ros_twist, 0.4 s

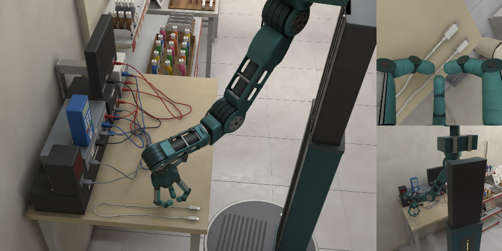R 320 307 47, -33 12 -93, -42 87 26, 17, tips 0 -17 136, 14 8 136, -14 8 137. Base. Camera 69 1140 1220, 18 -70 -69, -97 -26 1

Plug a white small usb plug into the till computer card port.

twist: {linear: {x: -0.049, y: -0.025, z: -0.005}, angular: {x: -0.23, y: 0.13, z: 0.48}}
gripper: {position: 0.017}
thumb: {thumb_x: 0.000, thumb_y: 0.000, thumb_z: 0.000}
index: {index_x: 0.000, index_y: 0.000, index_z: 0.000}
middle: {middle_x: 0.000, middle_y: 0.000, middle_z: 0.000}
cmd_vel: {linear: {x: 0.000, y: 0.000}, angular: {z: 0.000}}
